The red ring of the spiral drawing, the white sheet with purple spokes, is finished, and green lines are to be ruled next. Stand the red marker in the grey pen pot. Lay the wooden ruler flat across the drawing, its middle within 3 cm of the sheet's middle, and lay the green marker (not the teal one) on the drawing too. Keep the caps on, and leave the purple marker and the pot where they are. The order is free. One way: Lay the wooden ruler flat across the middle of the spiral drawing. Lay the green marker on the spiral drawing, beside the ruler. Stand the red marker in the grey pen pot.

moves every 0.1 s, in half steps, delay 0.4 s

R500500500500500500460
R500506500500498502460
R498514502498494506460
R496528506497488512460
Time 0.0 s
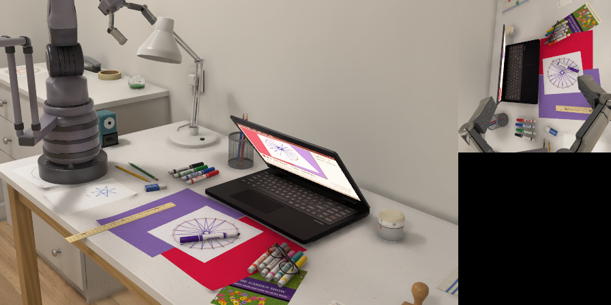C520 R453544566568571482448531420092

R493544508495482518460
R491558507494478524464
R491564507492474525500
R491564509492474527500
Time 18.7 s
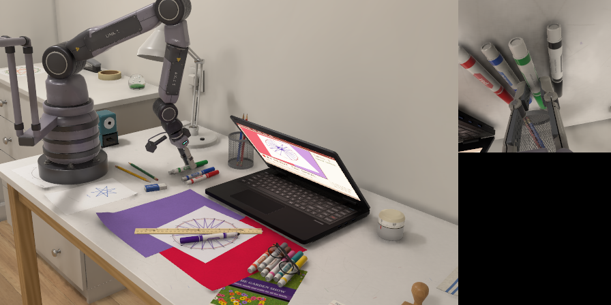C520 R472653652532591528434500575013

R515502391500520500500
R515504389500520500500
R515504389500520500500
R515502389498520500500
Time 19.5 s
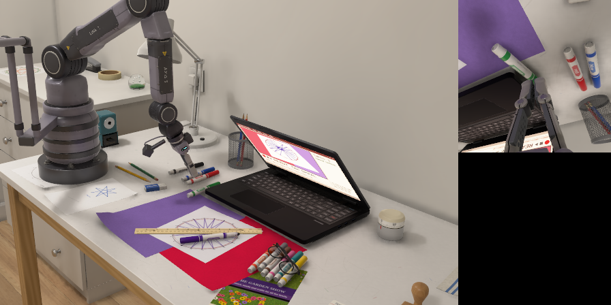C520 R477647617537590521452499587000

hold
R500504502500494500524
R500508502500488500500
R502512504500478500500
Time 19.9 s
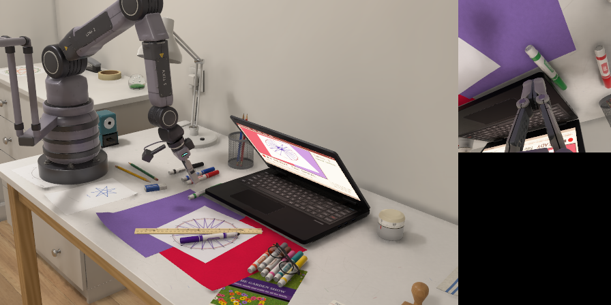C520 R479647608538591519456500590000

R502516506500470498500
R501520508500464498500
R501524508502466498500
R502524506502474500500
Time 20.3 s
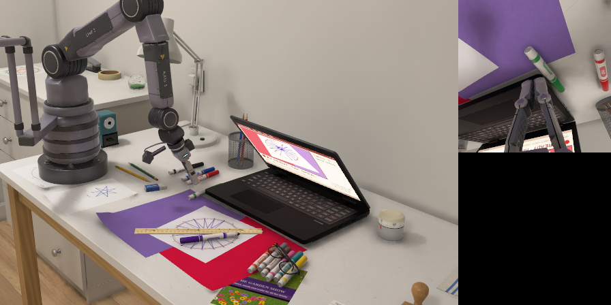C520 R479648609537591521451500587005

R500526504500484500500
R500526500
R500526500
R500518500
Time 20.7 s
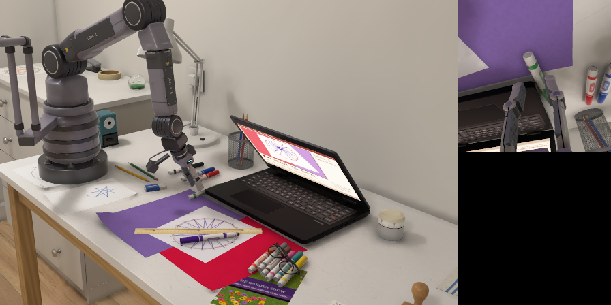C520 R479653610532590530431500573024

R500512500
hold
hold
R500500500500500500476
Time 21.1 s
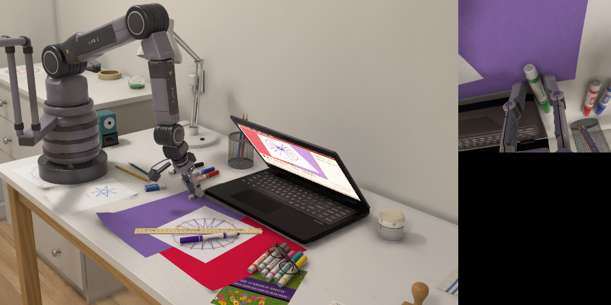C520 R479658611530590531428500569024

hold
hold
hold
hold
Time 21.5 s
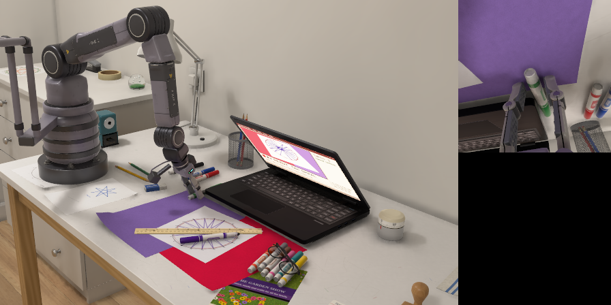C520 R479659611530590531428500569024

hold
hold
hold
R500490500
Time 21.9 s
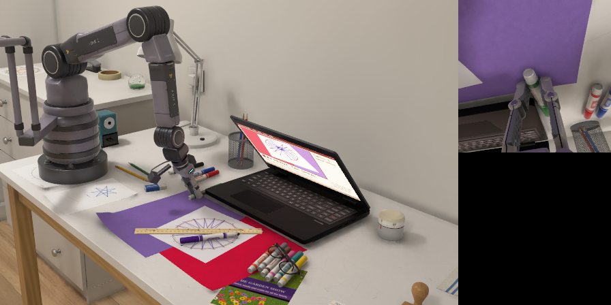C520 R479659611530590531428500569013

R500476500
R500460496500502500500
R499450490500504500500
R496456470500512500500
R492472447500522500500
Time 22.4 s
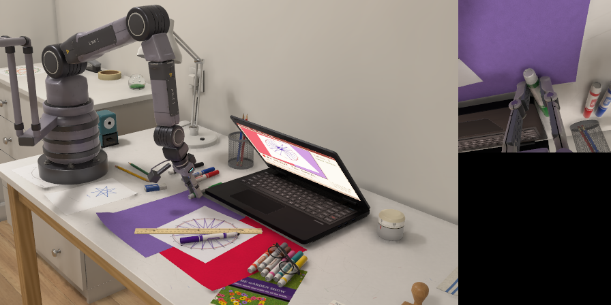C520 R479658611530590531428500569013

R490488427500532498500
R489496415500536498500
R487502409500538500500
R487502409500538500500
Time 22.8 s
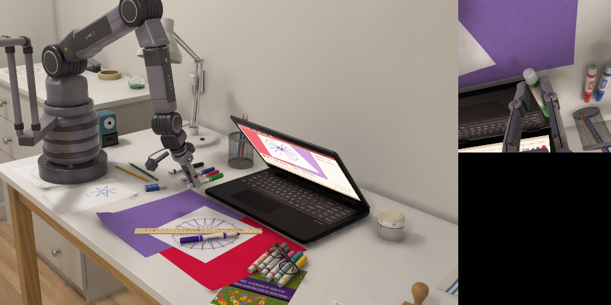C520 R478649606532590530432500574013

R489504413500538500500
R490508421500534500500
R492522443500524500500
R495536467500514500500
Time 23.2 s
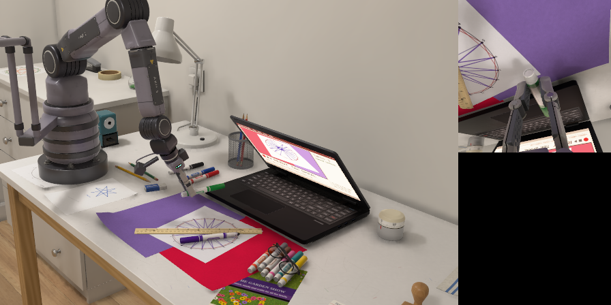C520 R476648589539590521453500589013

R497540486
R500536496498502500500
R500526500
R500514500
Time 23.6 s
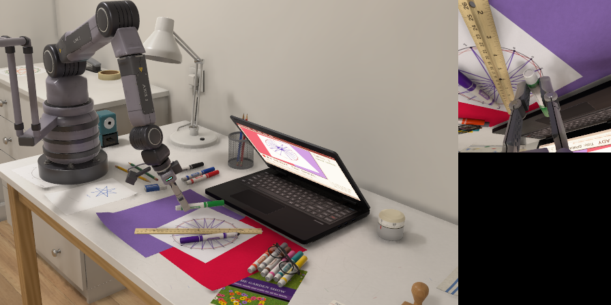C520 R474651574542590512473500596013

R500506500
hold
hold
hold
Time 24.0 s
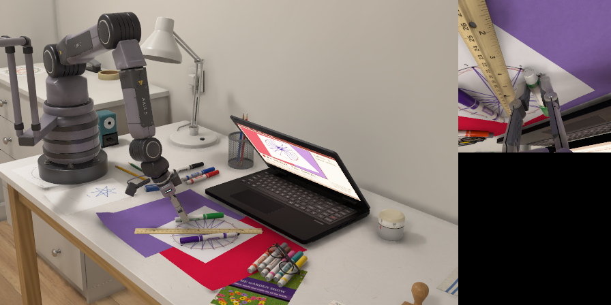C520 R474658573542590511475500597013

R500498500500500500510
R500498500500500500509
hold
hold
hold
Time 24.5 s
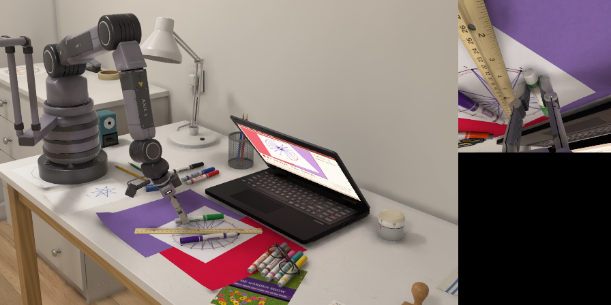C520 R474659573543590511475500597013

hold
hold
hold
R500490500
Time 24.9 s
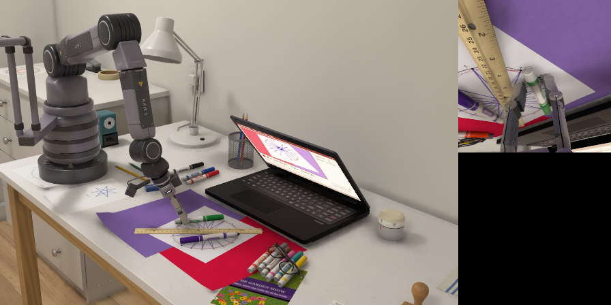C520 R474658573543590511475500597022

R500478502
R502462506
R501454518502496500497
R501458544502488498500
R500470572502480498500
R500482596502476498500
R501488608502472498500
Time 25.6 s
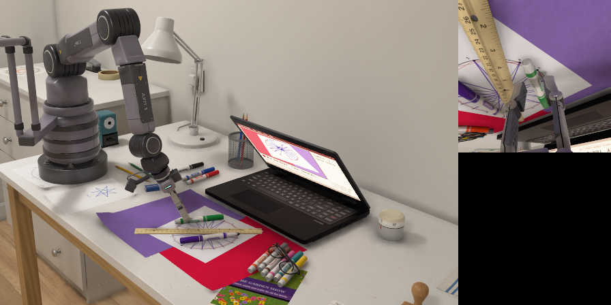C520 R474654574543590511475500597022

R501490612502470496500
R503490613502470496500
R501492612502470496500
R501492612502470498500
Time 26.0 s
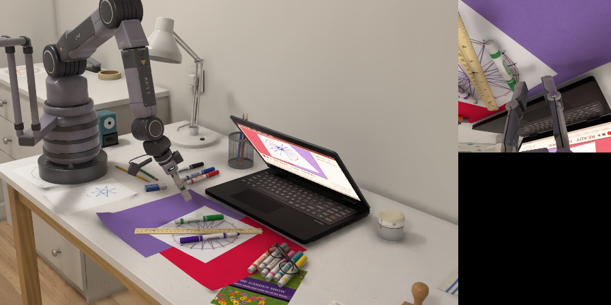C520 R474647587542589517463500593019

R501490612502470498500
R502492606502472496500
R500508576502480496500
R501522542502490498500
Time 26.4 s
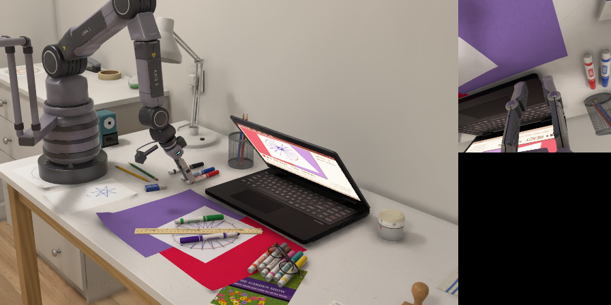C520 R474645611540588527444500583019

R501518518502496500500
hold
hold
R498502498
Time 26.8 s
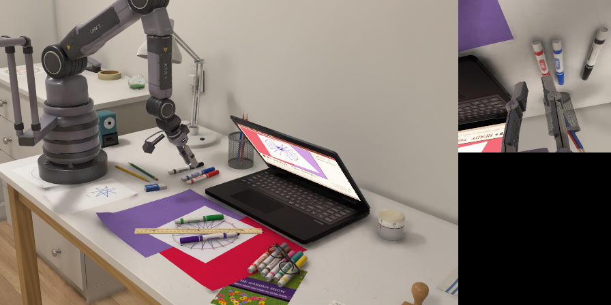C520 R474644631536587535430501571019

hold
hold
R500508500
R500520500
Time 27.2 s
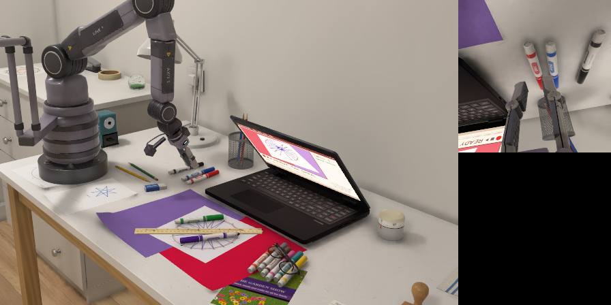C520 R474647634535586536428500570019

R500532502
R500538502
R500536502
R500530500
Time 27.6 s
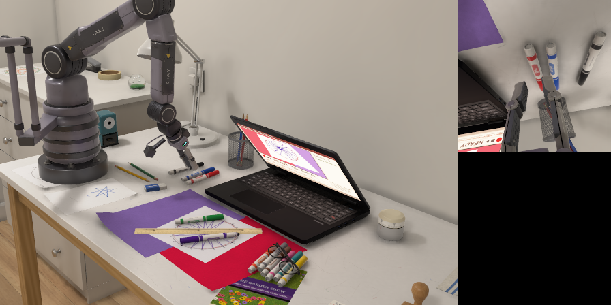C520 R474648634535587536429500570019

R500524500
R500520500
R500514500
R500508500
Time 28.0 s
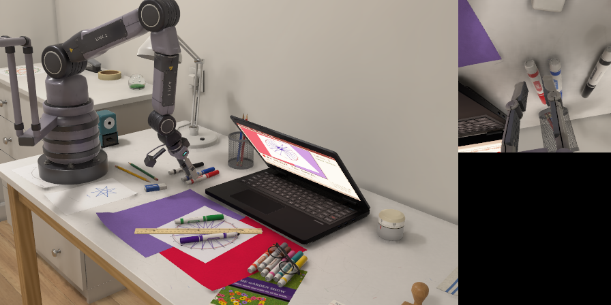C520 R474655634535587536428500570019

hold
hold
R500500500500500500481
hold
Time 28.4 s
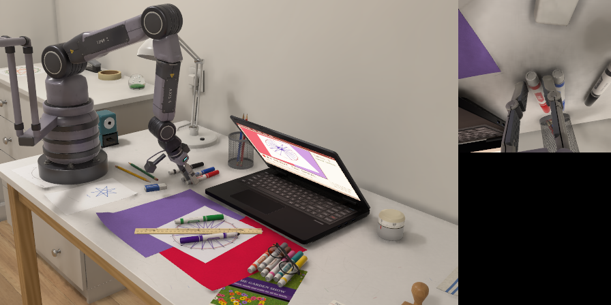C520 R474659634535587536429500570019

hold
hold
hold
hold
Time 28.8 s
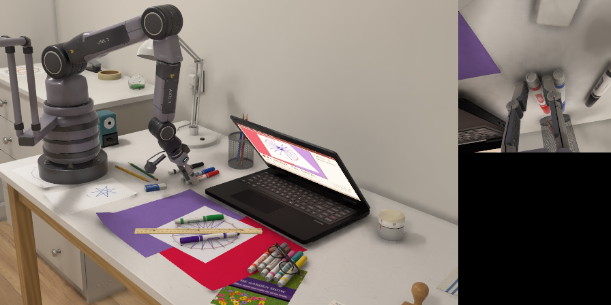C520 R474659634535587536429500570016

hold
hold
R500488500
R500476500
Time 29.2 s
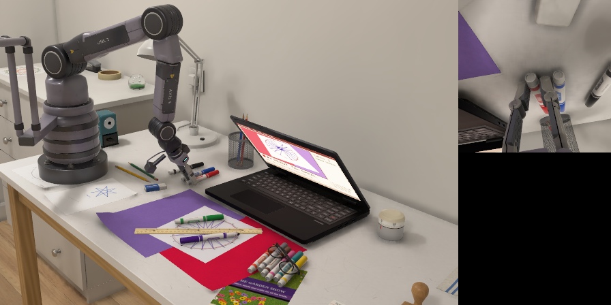C520 R474659634535587536429500570013

R500458500500498500500
R502446502498496498500
R506448504496488494500
R507458511493478489500
R509468515491472485500
